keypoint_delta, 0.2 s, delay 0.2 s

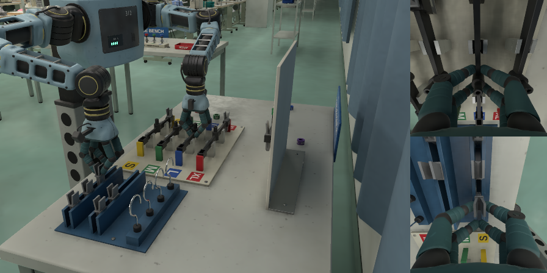R -259 440 814, 0 100 -1, -95 0 32, 8, tips 19 -11 130, 19 13 130, -19 5 127, -19 -5 127. L -31 467 1101, -1 100 0, 94 0 -34, 4, tips 19 9 130, 19 -11 130, -19 -10 130, -19 10 130. Base. Camera 523, 0 40 92, 100 0 0

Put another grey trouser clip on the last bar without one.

R505410508492500504507500498t500516493i500475487m500484492r500516492 L500473500518500494482500507t500511501i500492501m500490501r500510501 B500500500
